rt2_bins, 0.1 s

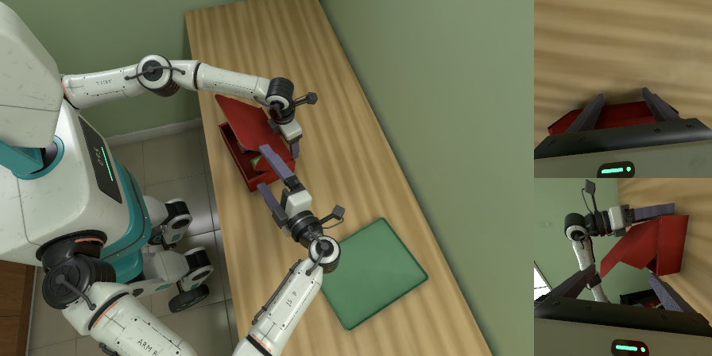R 474 -155 1047, -3 97 -22, -23 -22 -95, 127. L 616 -33 887, 12 0 -99, -1 -100 0, 90. Base. Camera 353 -449 1685, 17 39 -91, 89 -46 -3

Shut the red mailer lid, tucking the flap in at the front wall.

0 128 128 128 128 128 128 3 128 128 128 128 128 128 76 128 128 128
